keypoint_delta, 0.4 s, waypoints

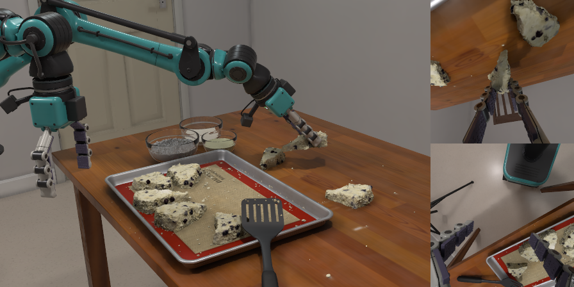R -279 379 902, 0 100 0, 25 0 97, 116. L 201 443 1257, 63 75 20, -31 0 95, 25. Camera 528, -2 34 94, 100 5 0

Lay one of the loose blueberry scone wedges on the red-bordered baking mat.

R500500500500500500500500500 L398498435456501547493501548
